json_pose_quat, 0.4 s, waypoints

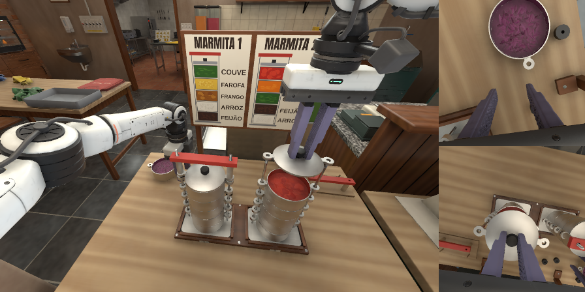R 432 -171 322, 0 0 -100, 8 100 0, 20. L 624 138 59, 0 0 -100, 96 -26 0, 55. Base. Head 0 37. Camera 157 0 547, 80 0 -61, 0 -100 0
{"right": {"position": [0.432, -0.171, 0.322], "rotation": [0.001, 0.039, 0.999, 0.001], "gripper": 0.020}, "left": {"position": [0.624, 0.138, 0.059], "rotation": [0.000, 0.795, 0.607, 0.000], "gripper": 0.055}, "base": [0.000, 0.000, 0.000], "head": [-0.002, 0.651]}

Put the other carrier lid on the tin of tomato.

{"right": {"position": [0.432, -0.171, 0.259], "rotation": [0.003, 0.056, 0.998, 0.000], "gripper": 0.011}}
